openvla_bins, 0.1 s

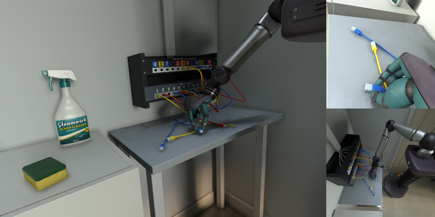R 142 78 689, 8 99 -9, -100 8 5, 2, tips 16 33 124, 16 57 125, 6 44 66, -10 41 59, -21 40 53. Base. Camera 1031, -8 -98 -20

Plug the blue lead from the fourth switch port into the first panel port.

128 128 128 128 128 128 0 128 128 128 128 128 129 128 128 127 127 128 128 128 129 127 128 128 128
